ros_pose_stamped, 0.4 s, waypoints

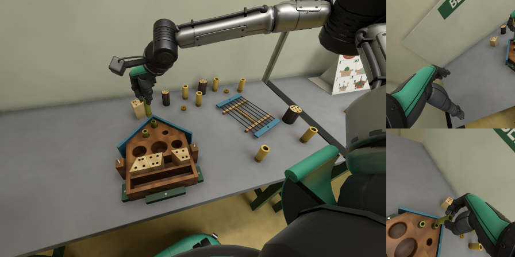R 535 -103 194, 1 1 -100, 95 31 2, 12, tips 15 33 124, 24 59 124, 6 62 125, -10 43 56, -22 42 51. L 409 331 396, 0 0 -100, -99 16 0, 96, tips 15 12 123, 21 -106 124, 4 -106 125, -13 -107 122, -28 -104 102. Base. Head -28 43. Camera 114 -38 504, 58 -34 -74, -46 -88 5
right_pose: {position: {x: 0.5352, y: -0.1033, z: 0.1936}, orientation: {x: 0.588, y: 0.809, z: 0.007, w: 0.003}}
right_gripper: {position: 0.0123}
right_thumb: {thumb_x: 0.0154, thumb_y: 0.0331, thumb_z: 0.1240}
right_index: {index_x: 0.0238, index_y: 0.0592, index_z: 0.1243}
right_middle: {middle_x: 0.0063, middle_y: 0.0616, middle_z: 0.1253}
right_ring: {ring_x: -0.0099, ring_y: 0.0425, ring_z: 0.0558}
right_little: {little_x: -0.0217, little_y: 0.0417, little_z: 0.0511}
left_pose: {position: {x: 0.4095, y: 0.3310, z: 0.3963}, orientation: {x: 0.647, y: -0.763, z: 0.002, w: 0.000}}
left_gripper: {position: 0.0960}
left_thumb: {thumb_x: 0.0151, thumb_y: 0.0120, thumb_z: 0.1231}
left_index: {index_x: 0.0211, index_y: -0.1057, index_z: 0.1242}
left_middle: {middle_x: 0.0040, middle_y: -0.1062, middle_z: 0.1253}
left_ring: {ring_x: -0.0125, ring_y: -0.1069, ring_z: 0.1215}
left_little: {little_x: -0.0281, little_y: -0.1044, little_z: 0.1022}
base: {forward: 0.0000, left: 0.0000, turn_left: 0.000}
head: {pan: -0.486, tilt: 0.750}

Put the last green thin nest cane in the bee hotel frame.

right_pose: {position: {x: 0.4896, y: -0.1399, z: 0.1526}, orientation: {x: 0.588, y: 0.809, z: 0.003, w: 0.003}}
right_gripper: {position: 0.0000}
right_thumb: {thumb_x: 0.0154, thumb_y: 0.0425, thumb_z: 0.1212}
right_index: {index_x: 0.0230, index_y: 0.0568, index_z: 0.1235}
right_middle: {middle_x: 0.0061, middle_y: 0.0547, middle_z: 0.1225}
right_ring: {ring_x: -0.0102, ring_y: 0.0423, ring_z: 0.0559}
right_little: {little_x: -0.0212, little_y: 0.0415, little_z: 0.0514}
left_pose: {position: {x: 0.4094, y: 0.3306, z: 0.3965}, orientation: {x: 0.647, y: -0.762, z: 0.001, w: -0.001}}
